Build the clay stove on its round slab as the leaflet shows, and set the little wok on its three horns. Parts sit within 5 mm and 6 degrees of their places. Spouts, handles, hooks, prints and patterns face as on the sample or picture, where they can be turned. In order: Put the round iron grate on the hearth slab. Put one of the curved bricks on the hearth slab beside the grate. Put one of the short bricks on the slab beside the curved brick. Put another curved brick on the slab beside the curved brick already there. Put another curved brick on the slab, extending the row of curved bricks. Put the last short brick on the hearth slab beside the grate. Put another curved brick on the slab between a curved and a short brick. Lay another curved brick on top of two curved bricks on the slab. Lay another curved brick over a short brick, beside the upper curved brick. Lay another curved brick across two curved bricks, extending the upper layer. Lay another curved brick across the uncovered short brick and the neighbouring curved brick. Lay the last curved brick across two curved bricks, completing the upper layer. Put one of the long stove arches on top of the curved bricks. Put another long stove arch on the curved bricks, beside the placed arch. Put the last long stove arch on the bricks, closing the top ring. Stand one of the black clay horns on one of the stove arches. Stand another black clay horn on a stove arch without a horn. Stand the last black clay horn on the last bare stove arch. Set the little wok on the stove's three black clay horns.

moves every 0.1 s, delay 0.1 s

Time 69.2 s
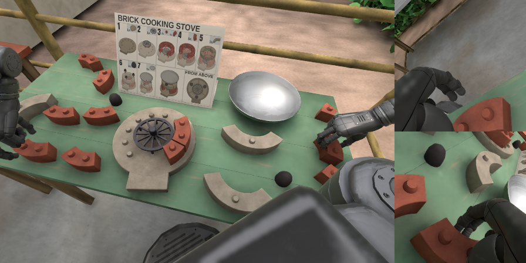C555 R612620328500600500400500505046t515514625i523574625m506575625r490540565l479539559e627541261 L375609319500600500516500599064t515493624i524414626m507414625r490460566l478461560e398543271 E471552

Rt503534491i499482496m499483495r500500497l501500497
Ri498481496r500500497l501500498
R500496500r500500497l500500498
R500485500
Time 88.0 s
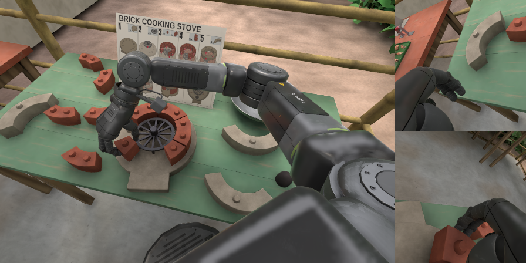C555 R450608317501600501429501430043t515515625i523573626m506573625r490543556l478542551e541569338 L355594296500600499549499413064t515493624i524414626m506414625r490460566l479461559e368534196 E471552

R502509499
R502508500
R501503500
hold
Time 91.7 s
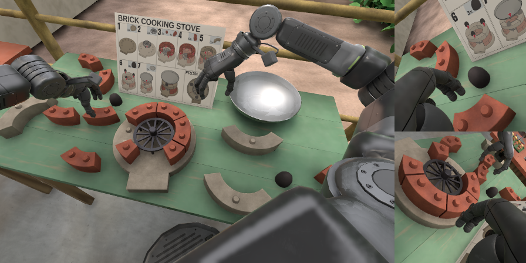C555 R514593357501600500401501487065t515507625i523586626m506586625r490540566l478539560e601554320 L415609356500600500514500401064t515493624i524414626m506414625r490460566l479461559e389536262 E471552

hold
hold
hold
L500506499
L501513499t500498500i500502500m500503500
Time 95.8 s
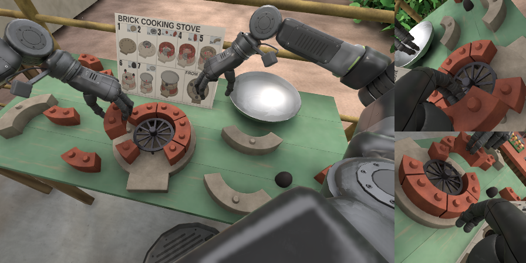C555 R514593357501600500401501487065t515507625i523586626m506586625r490540566l478539560e601554320 L442595334500600500400500499044t515483624i523425625m506425625r490458556l478458551e391547265 E471552

hold
hold
L499507499500501500500
L498517500
L499526499500501500500
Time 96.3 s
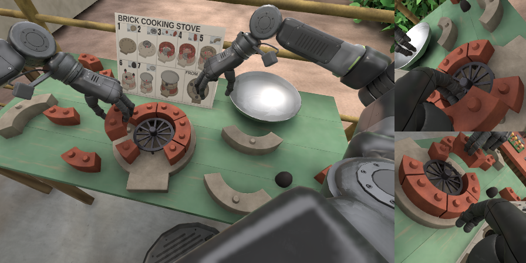C555 R514593357501600500401501487065t515507625i523586626m506586625r490540566l478539560e601554320 L442596333500600500400500500044t515483624i523425625m506425625r490458556l478458551e391548265 E471552

L500526499
L502524498t501467490i500517496r500499500
L502520499e503508502
L501515499
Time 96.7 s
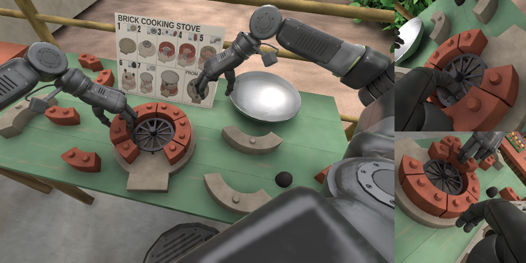C555 R514593357501600500401501487065t515507625i523586626m506586625r490540566l478539560e601554320 L442607333500600500400500501044t515483624i523425625m506424625r490457556l478458551e392554265 E471552

L500510499
L500504499
hold
hold
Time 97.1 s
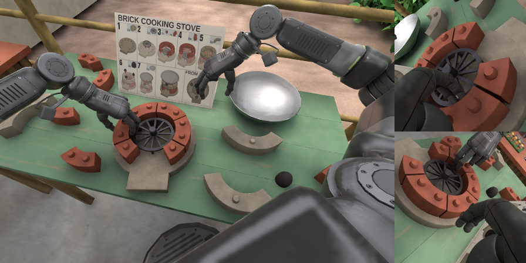C555 R515593357501600500401501487065t515507625i523586626m506586625r490540566l478539560e601554320 L443612334500600500400500501044t513484624i524425625m507424625r490457556l478458551e393555266 E471552

Lt503474494i499512498m499513497
Lt501491499i500504500m500504499
Lt500501500i500499500m500499500
R498499498500499500500 Lt500501500i500499500m500499500
R488499493500496500500 L500498498t500501500i500498500m500498500
R474499488500492500500 L499495498t500501500i500498500m500498500
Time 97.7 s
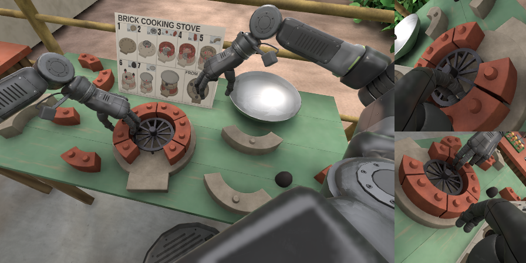C555 R514593357501600500401500487065t515507625i523586626m506586625r490540566l478539560e601554320 L443612334500600500400500501048t514486624i524424625m507423625r490457556l478458551e393556266 E471552

R457499480500486500500 L499484499t500505500i500494500m500495500r500501501l500501501
R445500475500482500500e458511528 L496472498500499500500t501509500i500490500m500491500r500500503l500500503
R438501471500479500500e449510530 L481465491500495500500t501506500i500493500m500493500r500502506l500501504
R435501470501479500500e443509528 L461466481500489500500r500501503l501502506
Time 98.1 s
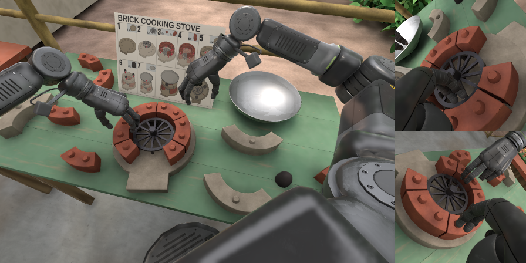C555 R500594351501600499404500471065t515507625i523586626m506586625r490540566l478539560e590557327 L442607334500600500400500501059t514491624i524417625m507418625r490458557l478458552e392553265 E471552

R434501469501479500500e437510525 L444476474500484500500t501499500i499499500r500503504
R433500468500479501500e433508521 L436485470501482500500r500502503l500501502
R434501469500478501500e430506516 L433494470500481500500r500501503l500500502
R435501470500478501500 L433495470500481500500r500500502
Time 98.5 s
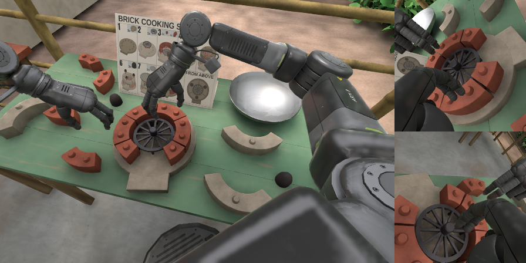C555 R475595339501600500416501445065t515507625i523586626m506586625r490540566l478539560e567561338 L424597326499600500401499483064t515493624i524414625m507414625r490460563l478460558e379548251 E471552

R435501470500478500500 L434495470500481500500r500500502e477497448
R436501470500479500500 L435495470500481500500r500500502l501501501e482496452
R436501470500479501500 L435494470500481500500r500499501e486496454
R436501470500479501500 L435495470500481500500e490498457
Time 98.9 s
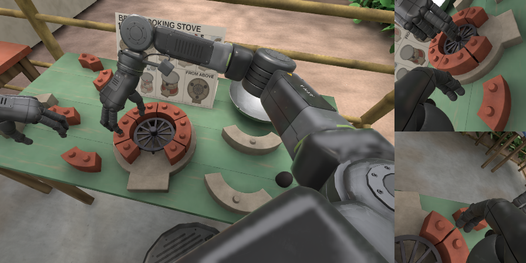C555 R454595330501600500433500426065t515507625i523586626m506586625r490540566l478539560e538562340 L402596316499600500408500461064t515493624i523414625m507414625r490461565l478460559e370547230 E471552

R436505470500479501500 L434496470500481500500e492499463
R439509471501479501500 L436495472500481500500e495498468
R448519475501482501500e431488463 L442495474499483500500
R459524481500486501500e444485463 L450494477500485501500
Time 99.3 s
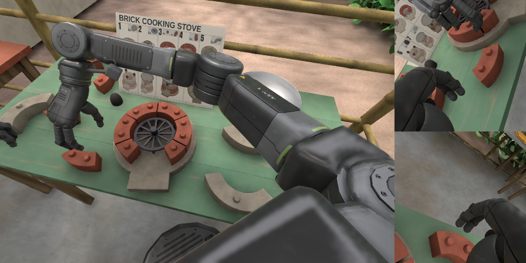C555 R426597317501600499460500408065t515507625i523586626m506586625r490540566l478539560e507559331 L373594303500600500423500437064t515493624i523414625m507414625r490460566l479461560e367546215 E471552

R476526490500492501500e463494472 L462496482500489501500
R488524495501496501500 L473497487500492501500
R497515499 L486497494
L496498498500498500500
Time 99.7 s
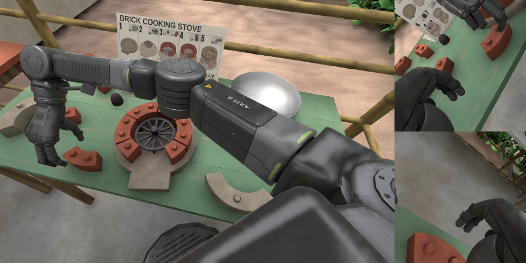C555 R414607312500600500473500404065t515507625i523586626m506586625r490540566l478539560e492557320 L357593296500600501434500425064t515493624i523414625m507414625r490460566l479461560e367546209 E471552

hold
hold
hold
hold
hold
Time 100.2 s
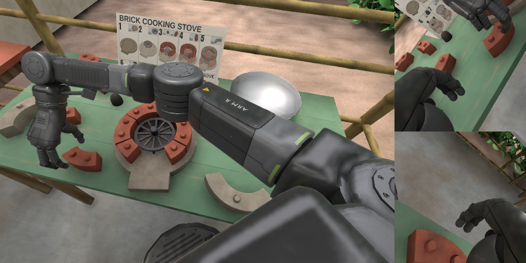C555 R414609312500600500473500404065t515507625i523586626m506586625r490540566l478539560e491558319 L355593295500600501435501424064t515493624i523414625m507414625r490460566l479461560e367546208 E471552

L503498500
hold
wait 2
R502508500499500500500
R503517500t500502500i500498500m500497500
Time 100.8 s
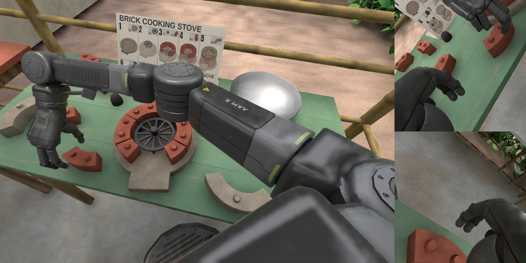C555 R414609312500600500473500404065t515507625i523586626m506586625r490540566l478539560e491558319 L356593295500600501435500424064t515493624i523414625m507414625r490460566l479461560e367546208 E471552

R503525500t500504500i500496500m500495500
R503526500m500495500
R502523499t500504500i500496500m500495500
R502517499t500504500i500496500m500495500
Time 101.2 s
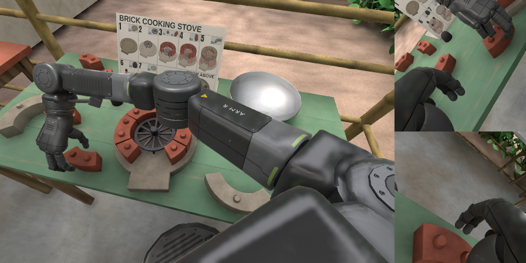C555 R414617312500600499473499404058t515510625i523583626m506582625r490540566l478539560e491562317 L356593295500600501435500424064t515493624i523414625m507414625r490460566l479461560e367546208 E471552

R501508499t500504500i500496500m500495500
Rt500504500i500495500m500495500
Rt500504500i500495500m500495500
Rt500504500i500495500m500495500
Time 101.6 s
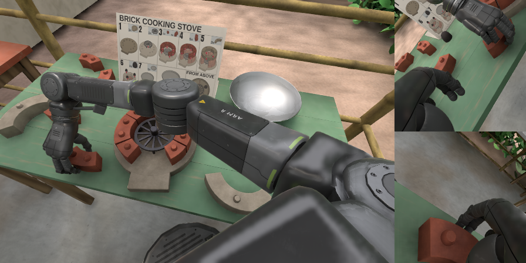C555 R414622312500600499473499404050t515514625i523579626m506577625r490540566l478539560e490565316 L356593295500600501435501424064t515493624i523414625m507414625r490460566l479461560e367546208 E471552

Rt500499500i500494500m500499500
Rt500501500i500499500
R502499500t501513498i500494499m500494498r500500499l501500499
Rt502527494i499489497m500488496r500500497l501500497
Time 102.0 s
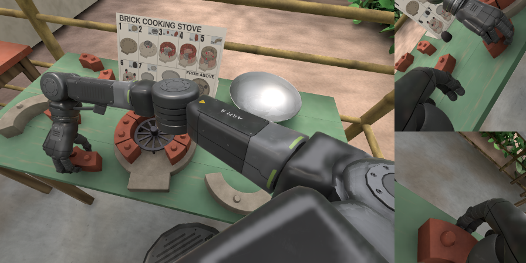C555 R414622312500600499473500404046t515514625i523573626m506574626r490540566l478539560e490565316 L356593295500600501435501424064t515493624i523414625m507414625r490460566l479461560e367546208 E471552

R502498500t503535491i499484496m500484495
R502496499t503533491m499484495r500500497l501500497
R502485499t503534490i498483495m499482494r500500497l501500498
R501472499i498483496l500500498
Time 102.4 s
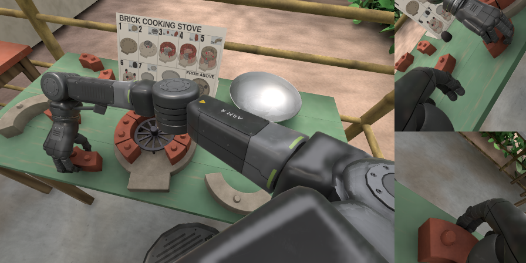C555 R414622312500600499473500404041t515517624i524573625m507573625r490540563l479539557e490565316 L356593295500600501435501424064t515493624i523414625m507414625r490460566l479461560e367546208 E471552

R502454501500502500500r500500497l500500498e504476511
R504443503500505500500e509471515
R511440509500514500500r500501497l500501498e524469526
R516446514500523500500e537474531
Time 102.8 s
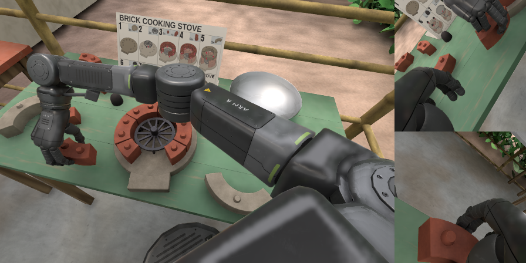C555 R415608312500600500471500404041t515517624i524573625m506573625r490540559l479539554e493557321 L356593295500600501435501424064t515493624i523414625m507414625r490460566l479461560e367546208 E471552

R522462520500530500500e546482533 L502499500
R522476521499533500500r499501498l500501498e548487529
R523486522499534500500
R522491521500534500500
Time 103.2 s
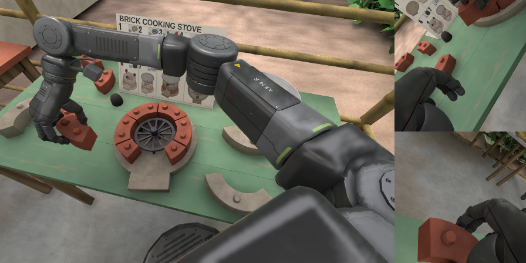C555 R421593319500600500439500421041t515517624i524573625m506573625r490541557l479541552e510550333 L356593295500600501435500424064t515493624i523414625m507414625r490460566l479461560e367546208 E471552

R522494521500534500500r500502499l500501500
R522496521500534500500
R523498521500534500500
R522498522500534500500e534482506
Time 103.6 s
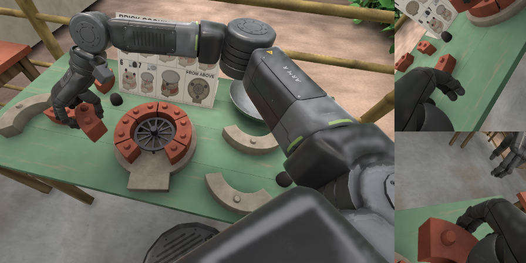C555 R429591327500600500411500455041t515517624i524573625m506573625r490543556l478542551e527546339 L355593295500600501435501424064t515493624i523414625m507414625r490460566l479461560e367546208 E471552

R522499521500534500500
R522499522500535500500
R522501521500535500500
R522503521499534500500
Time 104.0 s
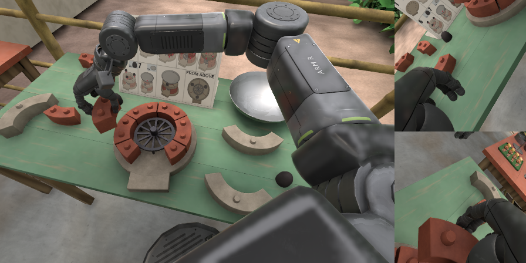C555 R437591336500600500400500499041t515517624i524573625m506573625r490543556l478542551e539539341 L355593295500600501435501424064t515493624i523414625m507414625r490460566l479461560e367546208 E471552

R520505519499530500500
R517507516500526500500
R513510512500519500500e505500500
R509512507500513500500e501501500
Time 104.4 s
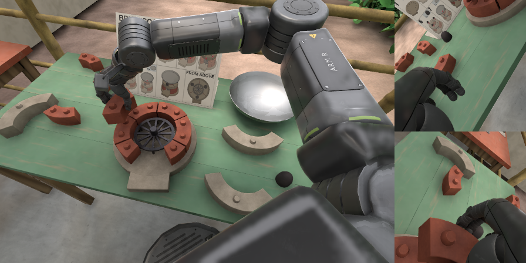C555 R443593343500600499406500535041t515517624i524573625m506573625r490543556l478542551e546537342 L355593295500600501435501424064t515493624i523414625m507414625r490460566l479461560e367546208 E471552

R505508504500507500500
R503503501
hold
hold
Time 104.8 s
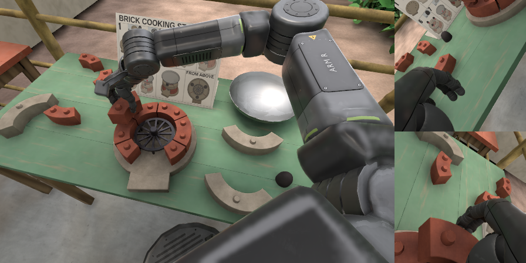C555 R446597346499600500413500550041t515517624i524573625m506573625r490543556l478542551e546538342 L355593295500600501435501424064t515493624i523414625m507414625r490460566l479461560e367546208 E471552

hold
R501505500500501499500
R501511500500502499500
R501515499
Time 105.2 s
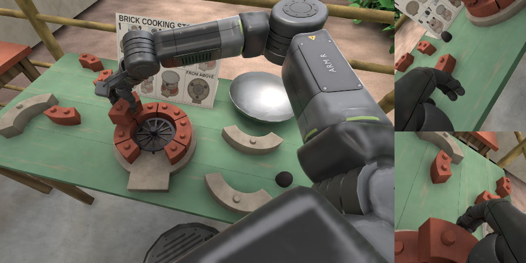C555 R446599346500600500414500550041t515517624i524573625m506573625r490543556l478542551e546538342 L355593295500600501435500424064t515493624i523414625m507414625r490460566l479461560e367546208 E471552

R501511499
hold
hold
hold
R502500500t502526494i498487497m500487496 L506501510500497501500
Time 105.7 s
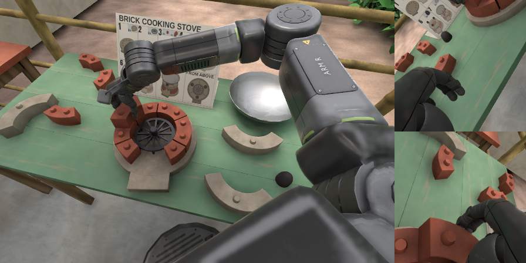C555 R446603346500600500414500551041t515517624i524573625m506573625r490543556l478542551e545541342 L355593295500600501435501424064t515493624i523414625m507414625r490460566l479461560e367546208 E471552

Rt501509499i499495499m500495499 L511503522500494501500
R502499500t500499500i500501500m500501500 L518506538499490500500
Rt500499500 L521507549499487500500
R501498500t500499500i500502500m500502500 L525509556500484500500
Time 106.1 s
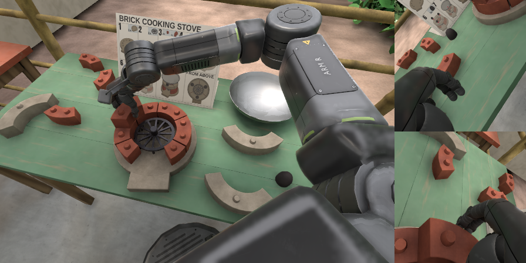C555 R446603346500600500414501551044t515515625i524574625m506573625r490543556l478542551e545541342 L358595303500600500441500419064t515493624i523414625m507414625r490460566l479461560e367546213 E471552

R501495500t500499500i500502500m500502500 L526509558501483501500e507499542
R501485499t500496500i500506500m500506500r500499501l500499501 L526509559501483501500e511497545
R503474499t500491499i500510500m500510500r500499502l500500503 L526508560501483501500e514497550
R514463501t500493500i500510500m500510500r500498506l500499504 L527509560501483500500e519499551
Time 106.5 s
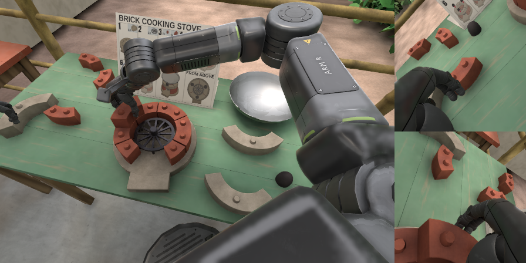C555 R446601346501600500414501551049t515513625i524577626m506577625r490543556l478542551e545540342 L367599325500600499459499409064t515493624i523414625m507414625r490460566l479461560e370546228 E471552

R529462504t500496500i500506500m500506500r500499504l501498506 L526511557500484501500
R545468507r500497504 L523511551501486501500
R558483508t500501500r500499505l500500502 L519515542501488501500
R565493509l500500502e563501487 L513517529501491501500
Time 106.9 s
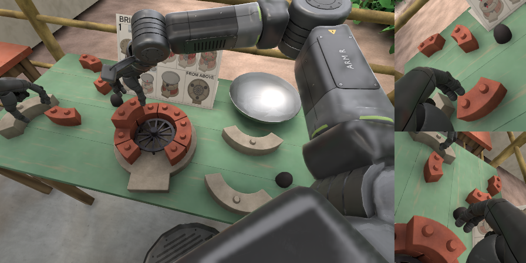C555 R455589347500600500414500551065t515506624i524586626m506586625r490541561l478540557e555534341 L377604347500600499479499402064t515493624i523414625m507414625r490460566l479461560e378547247 E471552

R566496509r500501503e563504482 L508516517500495501500
R565498509l501499502e563505477 L503511507
R565498509 L500504502500499500500
R564498509
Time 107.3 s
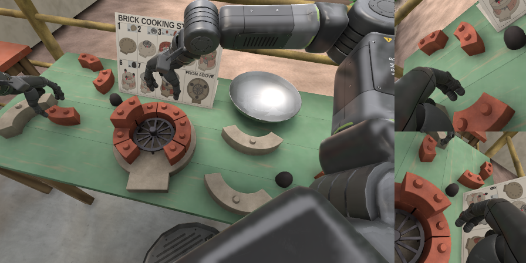C555 R480586351500600500414500551065t515507624i524586626m506586625r490540566l478540559e580535334 L380610355499600499487499401064t515493624i523414625m507414625r490460566l479461560e383549255 E471552

R562499508 L500499498
R555499507500500500500
R548499506
R537499505
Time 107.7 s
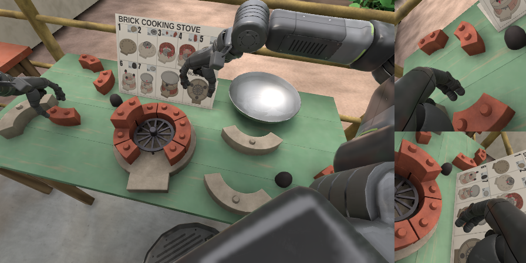C555 R503586355500600500414500551065t515507624i524586626m506586625r490540566l479539560e600540321 L380610356499600499488499401064t515493624i523414625m507414625r490460566l479461560e383550256 E471552

R526498503
R514498501
hold
hold
